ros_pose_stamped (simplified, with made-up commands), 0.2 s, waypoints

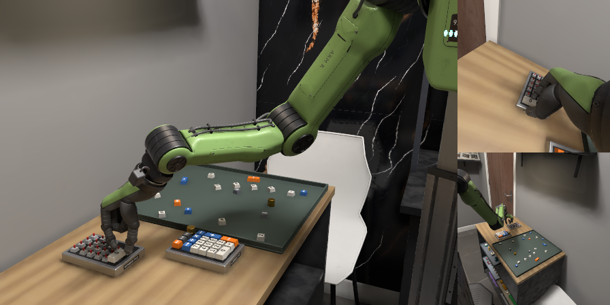R 501 -425 56, 9 11 -99, 37 -93 -7, 10, tips 15 29 125, 16 64 125, 6 43 74, -10 40 66. Base. Camera 830 326 500, -59 -75 -31, -79 62 1
pose: {position: {x: 0.5008, y: -0.4250, z: 0.0557}, orientation: {x: -0.980, y: -0.184, z: -0.055, w: 0.045}}
gripper: {position: 0.0104}
thumb: {thumb_x: 0.0154, thumb_y: 0.0286, thumb_z: 0.1248}
index: {index_x: 0.0156, index_y: 0.0645, index_z: 0.1251}
middle: {middle_x: 0.0065, middle_y: 0.0435, middle_z: 0.0737}
ring: {ring_x: -0.0102, ring_y: 0.0400, ring_z: 0.0659}
base: {forward: 0.0000, left: 0.0000, turn_left: 0.000}

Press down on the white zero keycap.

pose: {position: {x: 0.4989, y: -0.4198, z: 0.0566}, orientation: {x: -0.985, y: -0.161, z: -0.028, w: 0.063}}
gripper: {position: 0.0105}
thumb: {thumb_x: 0.0156, thumb_y: 0.0286, thumb_z: 0.1249}
index: {index_x: 0.0155, index_y: 0.0642, index_z: 0.1251}
middle: {middle_x: 0.0064, middle_y: 0.0436, middle_z: 0.0733}
ring: {ring_x: -0.0102, ring_y: 0.0402, ring_z: 0.0652}
